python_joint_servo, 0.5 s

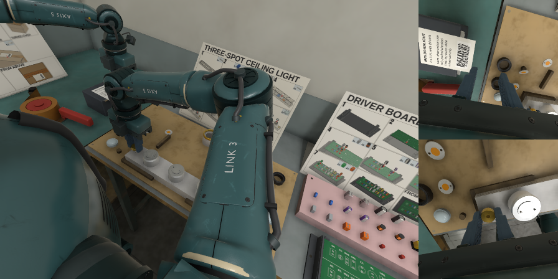R joints 99 -15 -107 80 -78 73 -88, 355 156 61, 0 0 -100, -1 -100 0, 23. L joints 111 56 -115 91 -79 82 -149, 495 338 132, 1 0 -100, -1 -100 0, 39. Torso joints 308. Base. Camera 87 -194 512, 66 28 -70, 49 -86 13
right.servo_j([1.723, -0.253, -1.866, 1.397, -1.359, 1.273, -1.535])
right.gripper.move(0.023)
left.servo_j([1.938, 0.978, -2.007, 1.581, -1.373, 1.437, -2.602])
left.gripper.move(0.039)
torso.move(0.308)
base.move(0.000, 0.000, 0.000)

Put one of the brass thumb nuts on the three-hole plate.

right.servo_j([1.702, -0.259, -1.885, 1.392, -1.375, 1.254, -1.532])
right.gripper.move(0.000)
